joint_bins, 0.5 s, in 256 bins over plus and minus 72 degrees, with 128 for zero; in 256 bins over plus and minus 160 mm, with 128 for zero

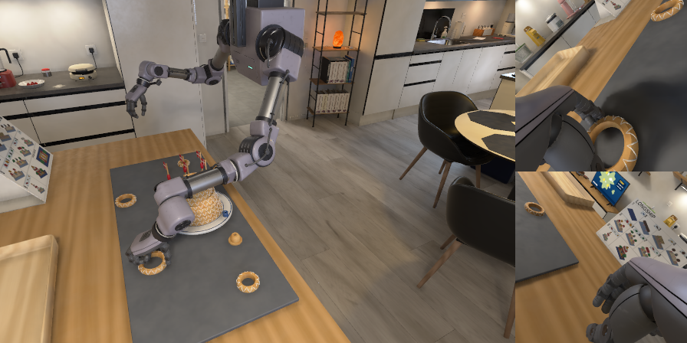R joints -1 47 115 53 -69 -7, 470 -400 1035, 0 0 -100, 90 43 0, 22, tips 15 28 125, 22 65 125, 5 65 125, -11 41 66, -27 38 59. L joints 25 23 62 48 -62 -48, 576 416 878, 0 0 -100, -86 51 0, 80, tips 15 -1 124, 25 -97 127, 5 -94 125, -11 -40 66, -27 -38 60. Torso joints 664. Base. Camera 581 1120 1583, -38 -76 -53, -90 44 1

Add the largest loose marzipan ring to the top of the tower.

128 128 128 128 128 128 59 128 128 128 128 128 128 128 128 128 128 128 128 128 128 128 128 128 128 128 128 128 165 128 120 128 128 132 129 128 132 128 128 128 125 128 128 126 128 128 128 128
